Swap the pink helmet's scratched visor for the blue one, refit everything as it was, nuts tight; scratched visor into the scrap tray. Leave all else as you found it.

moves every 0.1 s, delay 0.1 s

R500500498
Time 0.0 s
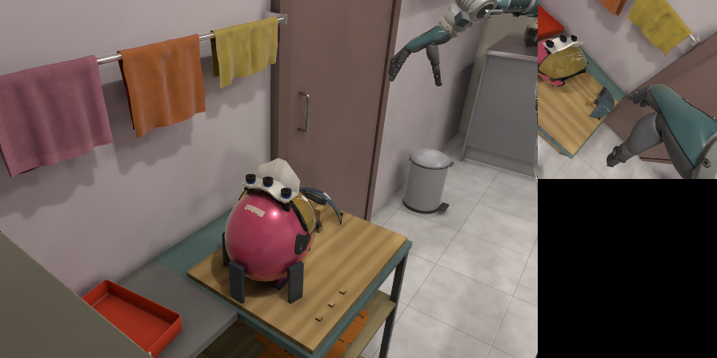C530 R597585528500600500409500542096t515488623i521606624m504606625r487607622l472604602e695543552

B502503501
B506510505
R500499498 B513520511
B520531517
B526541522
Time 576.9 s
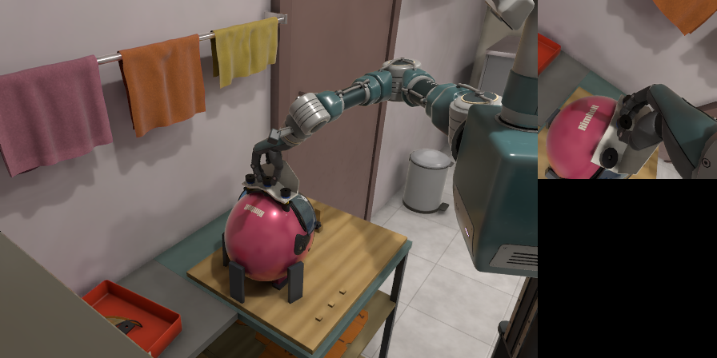C530 R501637488500600499430500571021t515529624i524565626m506565625r490543556l478542551e584584521

R500500499501544499500t502507498i499496499m500498499
R501500498501523499500t502509498m500497499r500501500l500501500
Rt502512497i499495499m500496499r500501498
Rt502513497i499494498m500495499l500500499
R501500499t502508498i499495498m500497499l500500499e497470501
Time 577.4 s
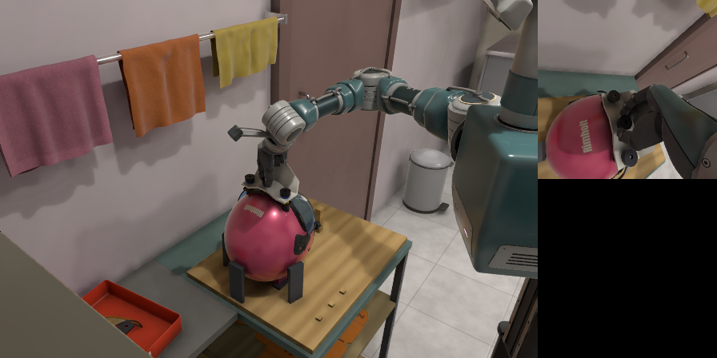C530 R500637487500600500483500599021t515529624i524565626m506565625r490543557l478542552e567588516

Rt502507498
Ri499495499
Rt502509498
R501499499t501508498
R501499499500499500500t501503500i500498500m500499500
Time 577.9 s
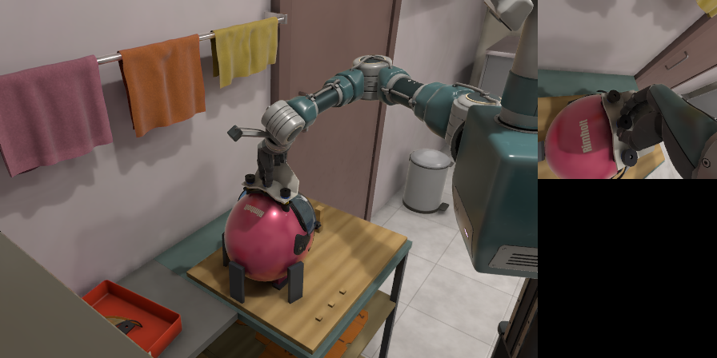C530 R500637487500600500483500599021t515529624i523565625m506565625r490543556l478542551e566580516

R501498499500498500500t500499500i500501500m500501500
R501498498500498500500t500499500
R500498498500495500500t500498500i500502500m500502500
R501499498500478500500t500498500i500502500m500502500
R502499499500457500500t500497500i500503500m500503500
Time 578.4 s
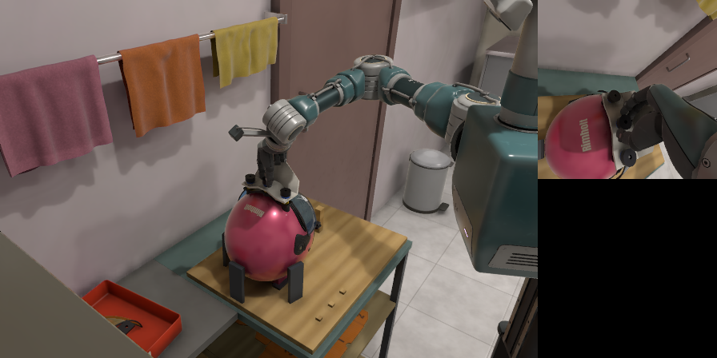C530 R500637487500600500479500598025t515527624i524567626m506567625r490543556l478542551e567580517

R504499499501445501500
R504499499501443501500
R502500499500445501500t500499500r500499502l501498502
R500500499500447500500t500499500r500498506l500499503
R500499499500451500500l500498505
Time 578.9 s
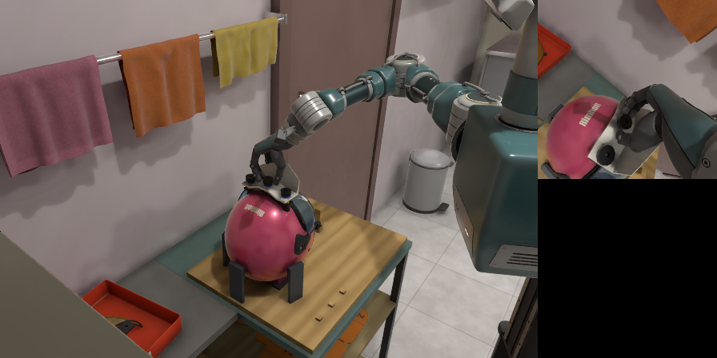C530 R501637488501600500412501547030t515524624i524570626m506570625r490542557l478541552e591580523

R501498500500456501500m500501500l500499504
R501499500499459501500i500501500r500500502l500500503
R501499500500461501500r500500502l501500502
R501499500500461501500r500500502
R501499500500460501500r500500502l500500501
